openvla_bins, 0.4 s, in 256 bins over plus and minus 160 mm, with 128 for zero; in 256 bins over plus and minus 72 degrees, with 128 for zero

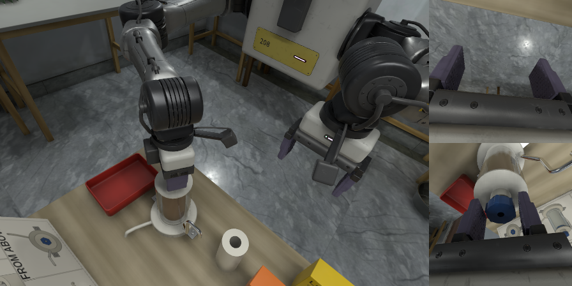R -83 58 475, -12 68 73, 34 72 -61, 48. L 169 40 408, -12 68 73, -74 -55 39, 94. Camera 581, 12 -68 -72

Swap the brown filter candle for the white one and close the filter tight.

128 128 128 118 183 186 130 128 128 128 128 128 128 255
